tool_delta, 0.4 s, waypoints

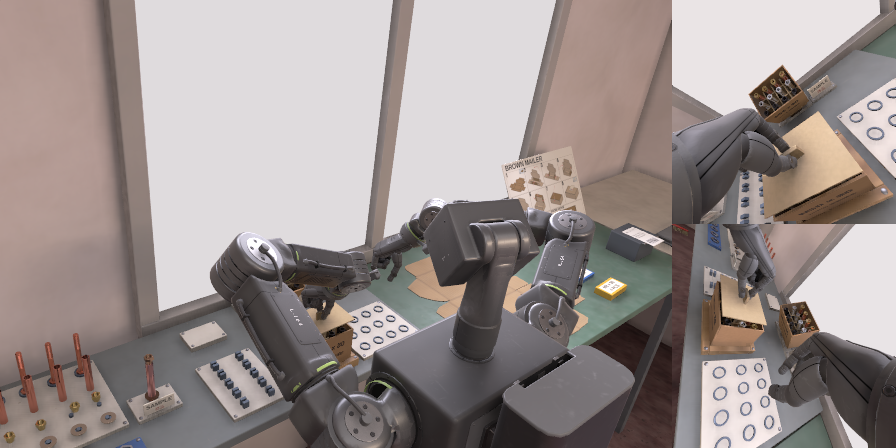R 177 771 1211, -1 100 0, -99 -1 13, 9, tips 13 24 105, 13 55 105, 5 37 62, -8 33 55, -18 32 50. L 28 806 1094, 2 100 6, 68 3 -73, 0, tips 13 -30 105, 14 -45 106, 6 -37 56, -8 -35 50, -18 -34 45. Base. Camera 952, 4 46 88, 100 -8 0

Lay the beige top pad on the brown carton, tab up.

R500500500500500500499t500500499i500500500m500500500r500500500l501500499 L500500505497500500501t502491498i501506498m500500500r500500500l500500500
